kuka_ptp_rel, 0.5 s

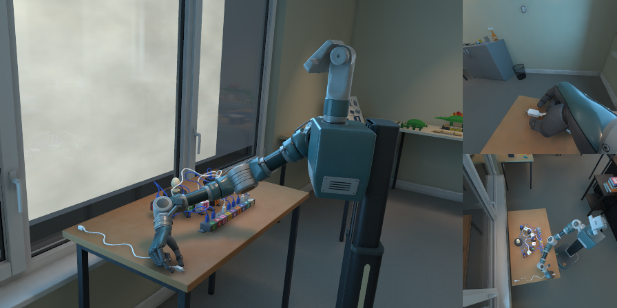R joints 50 10 -61 46 108 -70 -36, 512 106 12, -63 34 -70, 44 90 4, 15, tips 18 26 124, 15 69 125, 7 43 74, -10 41 66, -21 39 60. Torso joints 732. Base. Camera 281 1247 714, 6 -96 -26, -99 -9 7

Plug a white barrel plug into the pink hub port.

PTP_REL {A1 -0.02, A2 0.03, A3 0.03, A4 0.10, A5 -0.04, A6 0.00, A7 0.06}
GRIP(2.9)
SET_thumb({thumb_x 1.1, thumb_y 6.1, thumb_z 0.4})
SET_index({index_x 1.2, index_y -7.4, index_z 0.3})
